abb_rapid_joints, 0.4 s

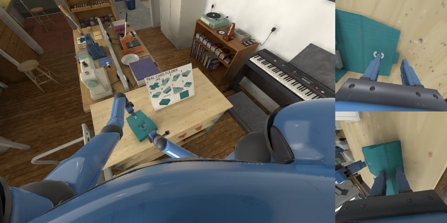R joints -47 -13 98 -21 -44 -60, 403 55 50, 63 32 -70, -63 -32 -71, 27. L joints -1 36 42 6 -78 -63, 622 183 32, 0 -11 -99, 89 46 -5, 50. Torso joints 787. Base. Camera 94 -14 876, 49 -11 -87, -21 -98 0
T_ROB_R: MoveAbsJ [-47.5,-12.8,98.2,-20.9,-43.9,-59.7], vmax, fine, tool0;
T_ROB_R: g_MoveTo 27.3;
T_ROB_L: MoveAbsJ [-1.0,35.5,42.3,6.2,-78.0,-62.9], vmax, fine, tool0;
T_ROB_L: g_MoveTo 50.5;
Set_torso [787.0];
Set_base [0.0,0.0,0.0];

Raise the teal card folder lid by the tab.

T_ROB_R: MoveAbsJ [-47.4,-12.7,97.9,-20.7,-44.2,-59.8], vmax, fine, tool0;
T_ROB_R: g_MoveTo 27.0;
T_ROB_L: MoveAbsJ [-1.7,39.5,31.7,4.7,-73.3,-62.6], vmax, fine, tool0;
Set_base [0.1,0.0,0.0];
